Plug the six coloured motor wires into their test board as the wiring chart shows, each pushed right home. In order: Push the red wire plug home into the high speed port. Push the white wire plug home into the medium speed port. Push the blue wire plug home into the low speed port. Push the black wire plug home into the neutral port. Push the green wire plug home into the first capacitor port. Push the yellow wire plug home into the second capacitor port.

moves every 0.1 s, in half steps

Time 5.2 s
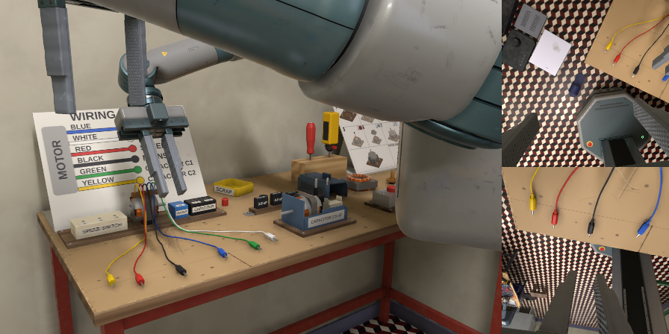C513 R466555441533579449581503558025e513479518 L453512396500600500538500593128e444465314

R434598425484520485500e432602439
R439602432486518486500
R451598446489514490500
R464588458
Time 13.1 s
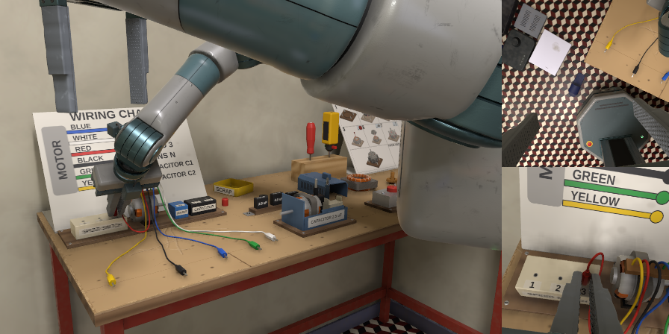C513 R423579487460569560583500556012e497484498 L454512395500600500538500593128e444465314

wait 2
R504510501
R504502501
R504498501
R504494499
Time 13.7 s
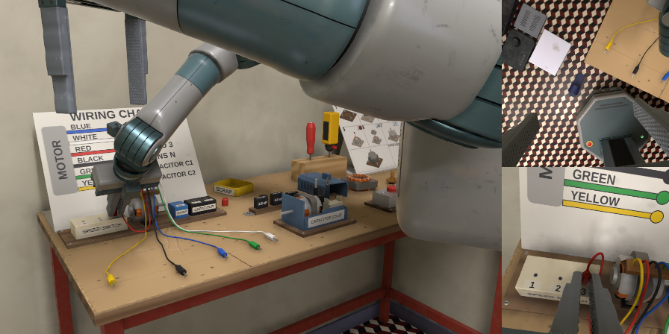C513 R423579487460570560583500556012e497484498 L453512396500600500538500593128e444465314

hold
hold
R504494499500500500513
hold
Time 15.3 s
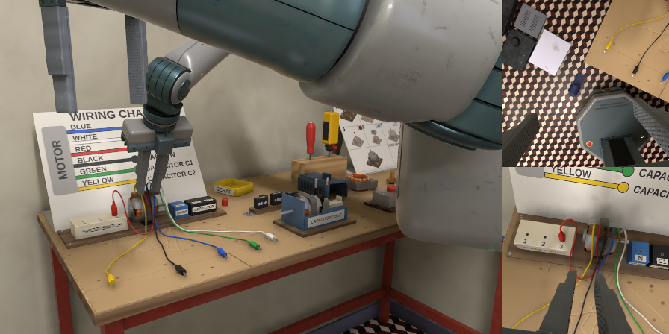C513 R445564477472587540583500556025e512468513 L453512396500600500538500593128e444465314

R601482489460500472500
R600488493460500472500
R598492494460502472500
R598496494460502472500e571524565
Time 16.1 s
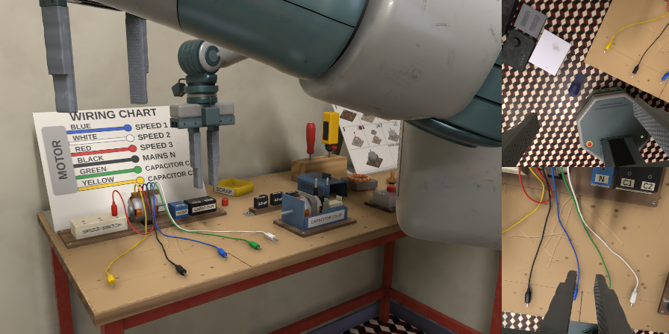C513 R479561475505600493583500556025e537474535 L453512396500600500538500593128e444465314

R591516499461500474500
R589520501461500474500
R587524503462500472500e557556535
R585530503462500472500e554558530
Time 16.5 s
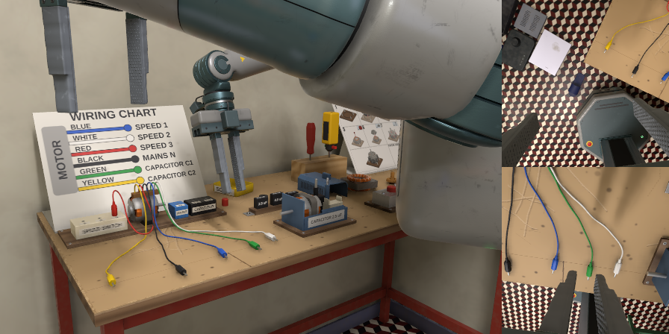C513 R494565475519594471583500556025e548484543 L454512396500600500538500593128e444465314

R580538504462500472500e549562525
R576548503461500474500e543566521
R570558502461500474500e534568515
R558564503467500477500
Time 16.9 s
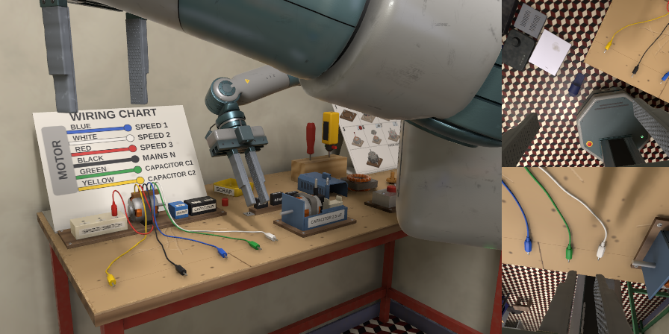C513 R507573476533581451583500556025e557494547 L454512396500600500538500593128e444465314

R544566503472500482500
R526556500484500487500
R514544498
R507526497
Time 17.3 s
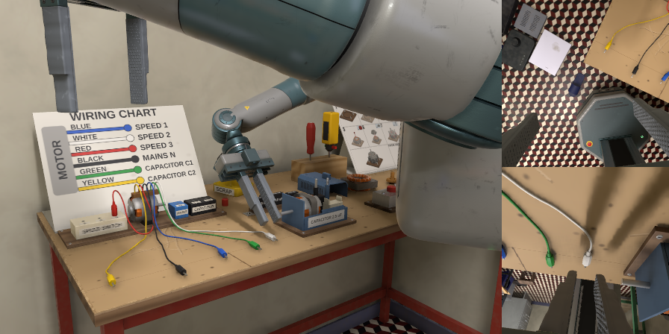C513 R512582476539571441583500556025e558503547 L453512396500600500538500593128e444465314

R502512498
hold
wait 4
R501498496
hold
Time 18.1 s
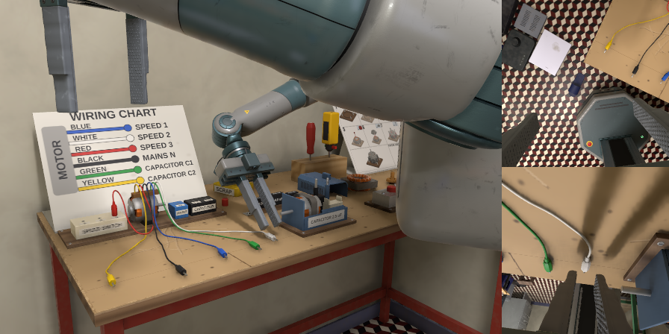C513 R512585476540571441583500556025e558504547 L453512396500600500538500593128e444465314

hold
hold
R500508498500502500500
R500518498
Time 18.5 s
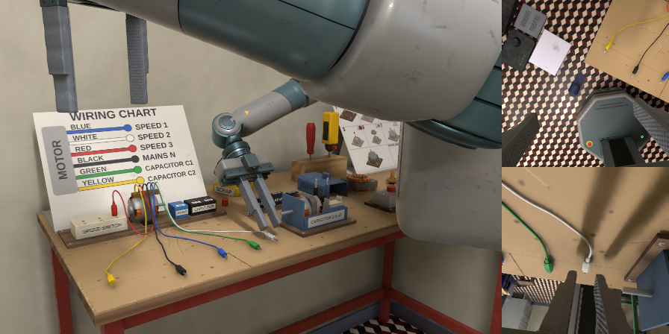C513 R512585476539571441583500556025e557504547 L454512396500600500538500593128e444465314

R500524498
R500522498500502500500
R500516498
R500510498
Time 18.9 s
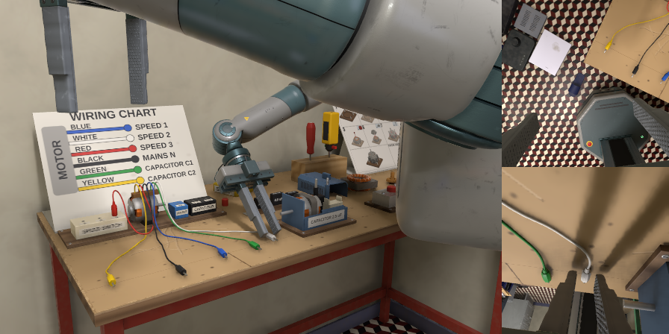C513 R512589476539570441584500555025e557506547 L453512396500600500538500593128e444465314

hold
hold
hold
R500498498500500502475
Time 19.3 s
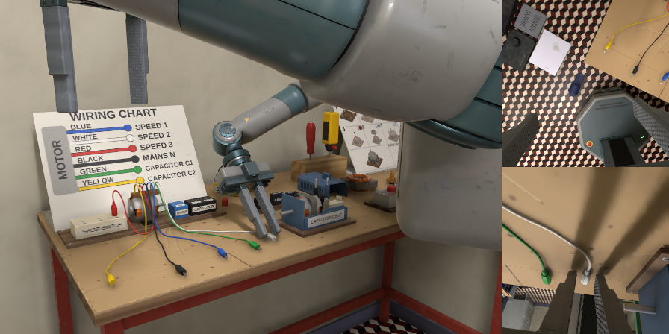C513 R512590476539571441584500555023e557506547 L454512396500600500538500593128e444465314

hold
hold
hold
R500486500502500500500
R496462499506500503500e500470502
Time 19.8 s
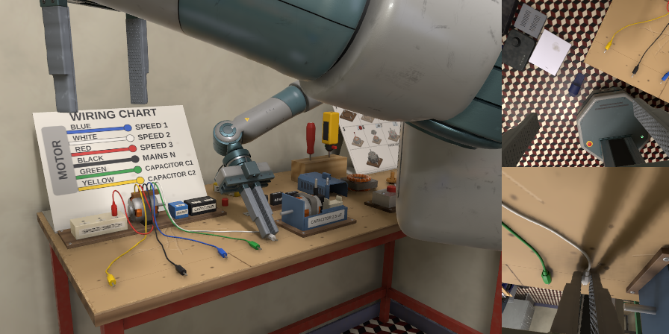C513 R512589476538571441584501555012e557506547 L453512396500600500538500593128e444465314

R482432499513500508500
R462406496524500516500
R440398497531500521500
R422404496537500524500
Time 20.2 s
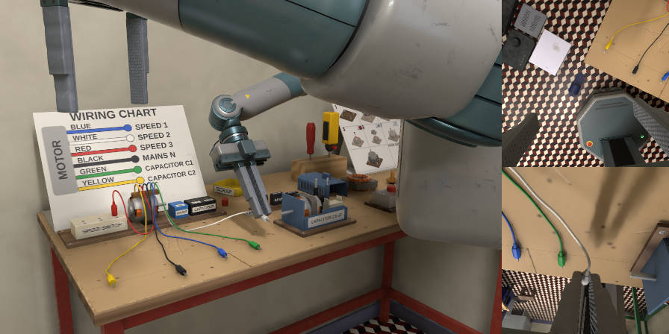C513 R506576476533580449584501555012e557496547 L454512396500600500538500593128e444465314

R409420499541500526500e441420473
R401434499543500527500e429418463
R395444499542500529500e424422456
R393452500540500528500e424430452
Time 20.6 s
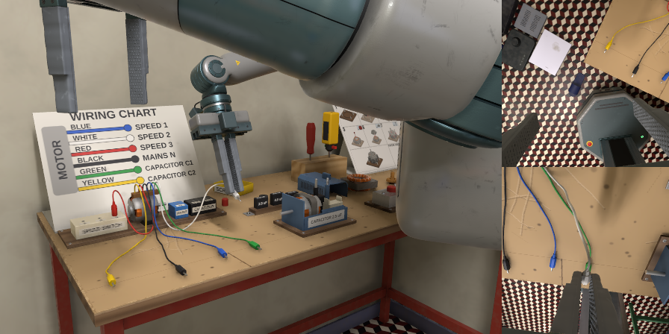C513 R490564476520593470584500555012e546482542 L453512396500600500538500593128e444465314

R391460500540500530500
R389468502542500531500
R387474501542500531500
R387478501542498529500
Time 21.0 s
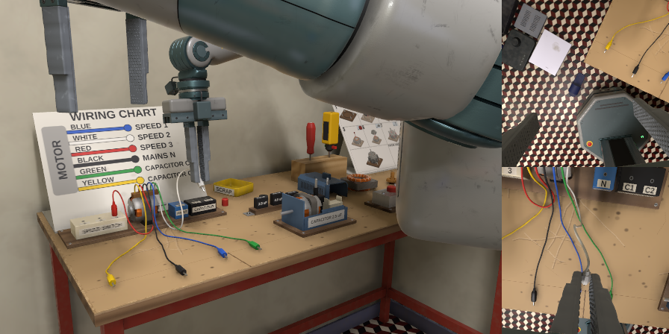C513 R471559477504600494584500555012e533473533 L453512396500600500538500593128e444465314

R384484503542500529500e418458425
R384490503542500529500
R384496505542500531500
R386502505542498531500
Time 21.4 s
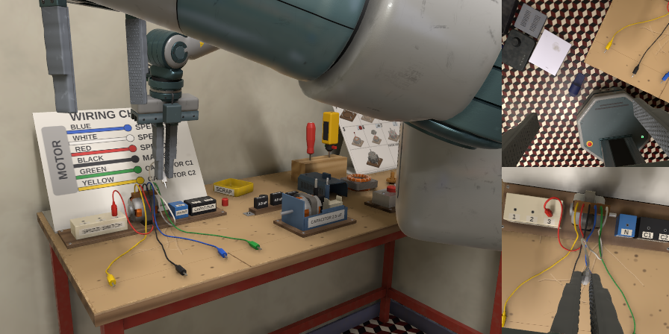C513 R451557478488598518583500555012e520466520 L453512396500600500538500593128e444465314

R388508508542498531500
R387516509542500531500
R389528510542500529500
R393540510542500529500
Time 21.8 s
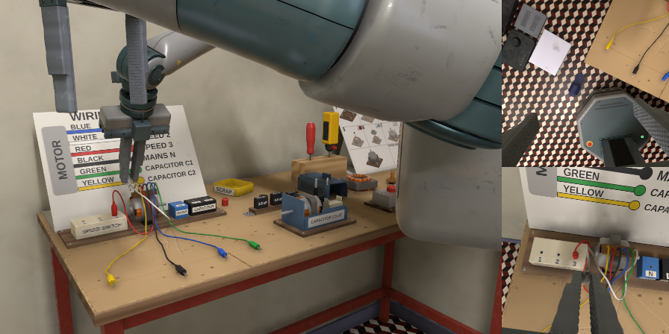C513 R432559479473587541583500555012e507467506 L453512396500600500538500593128e444465314

R405550512540498528500
R423560513535498525500
R448558512524498518500e456556445
R470552512
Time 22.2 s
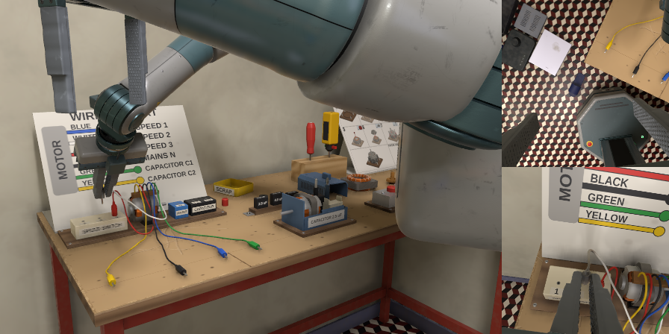C513 R417568481462573557583500555012e496476494 L453512396500600500538500593128e444465314

R487536508505500505500
hold
hold
hold
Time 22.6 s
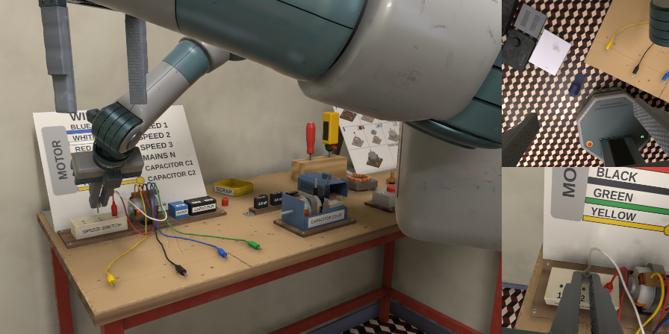C513 R415573482460570559583500556012e494480492 L453512396500600500538500593128e444465314

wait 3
R504500503
R505500505
hold
R504498503
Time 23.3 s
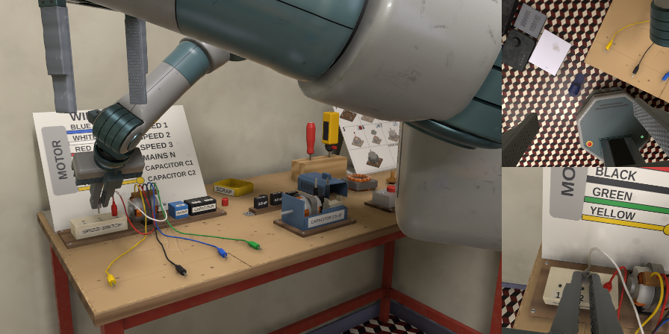C513 R415573482461571559583500556012e495480492 L453512396500600500538500593128e444465314

hold
hold
R503502496
R503508494
R503512494
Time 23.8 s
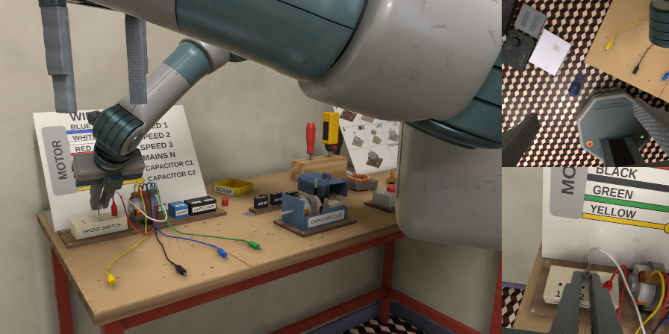C513 R415574482461571559583500555012e494480492 L453512396500600500538500593128e444465314

R502510498
R502510498
R502512500
R502518500
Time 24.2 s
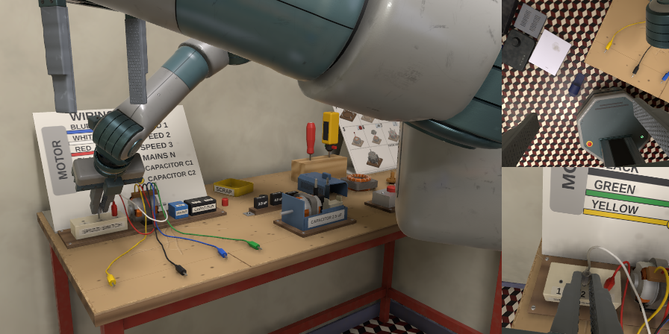C513 R415576482461571559583500555012e494482491 L453512396500600500538500593128e444465314

R502522500
R502526500
R502528500
R502526500
